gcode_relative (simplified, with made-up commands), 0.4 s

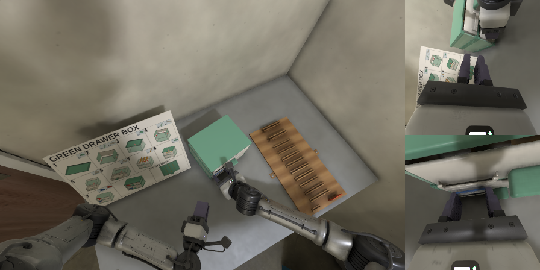R 395 -13 47, 47 57 -67, 80 -60 5, 49. L 251 26 135, 96 4 -26, -24 -28 -93, 13. Base. Head 17 66. Camera 217 18 816, 39 12 -91, 30 -95 0

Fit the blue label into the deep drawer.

T1 G91 G1 X1.6 Y-0.8 Z-5.0 A-0.4 B2.7 C-0.2 S45.9
